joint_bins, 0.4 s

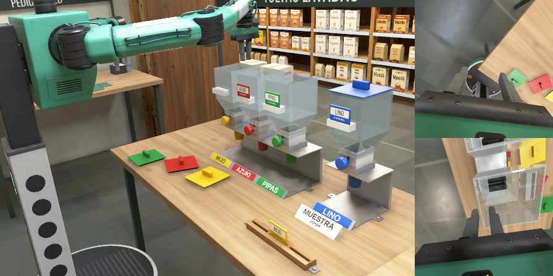R joints 93 26 -85 63 90 -97 -52, 747 -195 420, 0 1 -100, -100 0 0, 20. L joints 74 77 -71 130 89 -95 -101, 425 361 360, 0 1 -100, 46 -89 0, 60. Torso joints 741. Base. Camera -245 -1495 710, 48 80 -36, 84 -54 -8

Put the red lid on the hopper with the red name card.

133 159 130 203 139 124 175 81 128 128 128 128 128 128 128 138 128 128 128 128
